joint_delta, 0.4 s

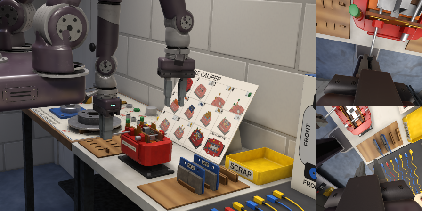R joints 0 18 26 110 0 26 -70, 393 -190 256, -1 0 -100, 94 -34 -1, 28. L joints -37 35 41 106 6 -2 31, 286 21 110, 1 0 -100, 1 -100 0, 12. Torso joints 852. Base. Camera -314 -1185 557, 53 81 -25, 84 -54 4

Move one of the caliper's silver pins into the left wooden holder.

R499502500498500501501500 L459431591536414445626488 B500500500
